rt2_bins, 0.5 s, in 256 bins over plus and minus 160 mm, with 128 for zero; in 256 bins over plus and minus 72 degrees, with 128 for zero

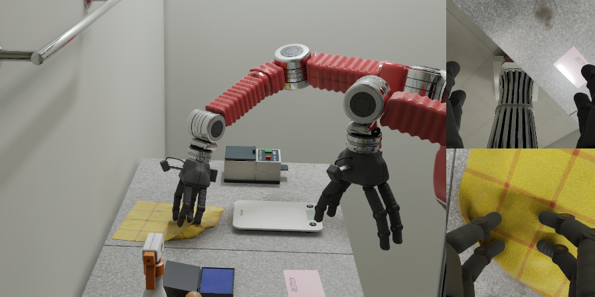R 491 -578 893, 29 2 -96, -46 -87 -16, 39, tips 18 -28 147, 18 27 147, -18 27 146, -18 -27 147. L 549 -26 1089, 0 0 -100, 0 -100 0, 126, tips 18 74 147, 18 -74 147, -18 -74 147, -18 74 147. Camera 1556 706 1656, -64 -69 -33, -74 67 2

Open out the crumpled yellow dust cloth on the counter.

0 131 133 128 124 130 128 103 128 115 128 128 141 128 128 149 127 128 115 128 128 128 128 128 128 128 0 128 128 128 128 128 128 128 128 128 128 128 128
